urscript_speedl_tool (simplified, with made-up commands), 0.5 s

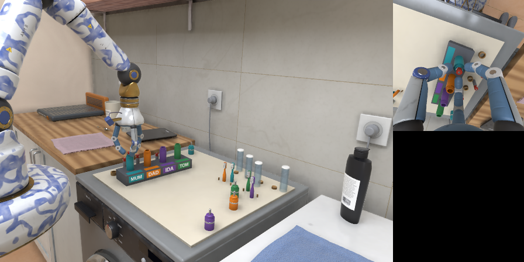R -213 329 940, -1 100 -3, -49 2 87, 27, tips 0 -21 146, 19 11 146, -19 11 147. Base. Camera 441, 1 26 97, 100 -3 0

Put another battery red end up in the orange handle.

speedl(in_tool([-0.007, 0.083, -0.043, -0.01, -0.02, -0.07]), a=5)
rq_move(205)
set_thumb([0.000, 0.000, 0.000])
set_index([0.000, 0.000, 0.000])
set_middle([0.000, 0.000, 0.000])
set_base([0.000, 0.000, 0.000])
